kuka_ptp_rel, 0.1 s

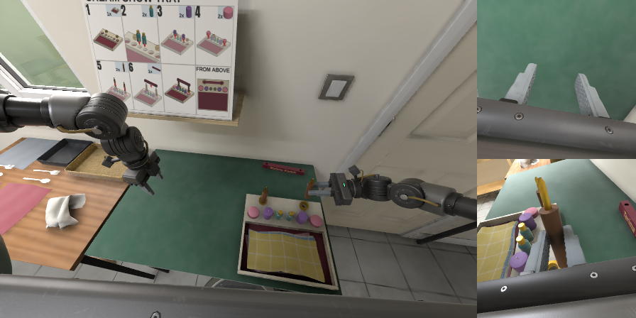R joints 64 67 -102 100 -8 41 49, 459 -259 908, 11 95 -30, 99 -11 1, 21. L joints 108 48 -117 126 -72 2 69, 425 321 952, 0 0 -100, 99 -10 0, 55. Torso joints 750. Base. Head 3 49. Camera 128 4 1443, 66 3 -75, 5 -100 0

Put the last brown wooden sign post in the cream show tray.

R: PTP_REL {A1 -1.56, A2 0.18, A3 0.34, A4 -0.15, A5 1.98, A6 1.17, A7 -0.13}
R: GRIP(15.4)
